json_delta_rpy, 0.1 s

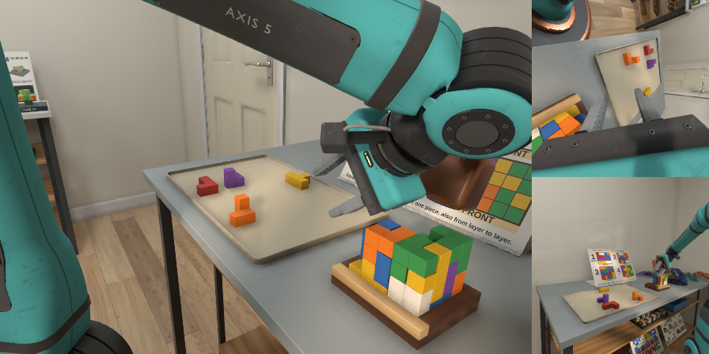R 364 -225 135, 20 73 -65, 20 62 76, 50. Camera -19 -463 321, 68 64 -35, 68 -73 0

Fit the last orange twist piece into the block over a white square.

{"arm": {"position": {"x": 0.5, "y": 13.3, "z": -5.4}, "rotation": {"roll": -1.5, "pitch": -6.0, "yaw": 5.0}}}
